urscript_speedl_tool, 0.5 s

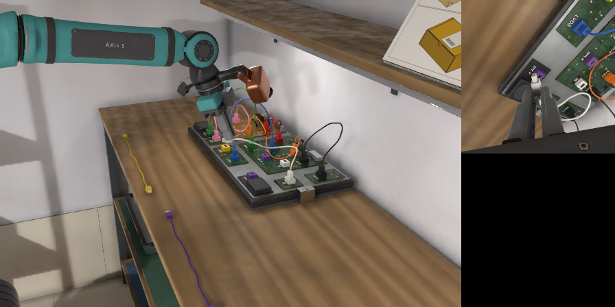R -7 458 1131, 33 94 5, 29 -15 95, 9. Base. Camera 616, 0 41 91, 100 1 0

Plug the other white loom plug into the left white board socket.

speedl(in_tool([-0.104, 0.104, 0.101, 0.67, -0.45, 0.80]), a=5)
rq_move(255)
set_base([0.000, 0.000, 0.000])
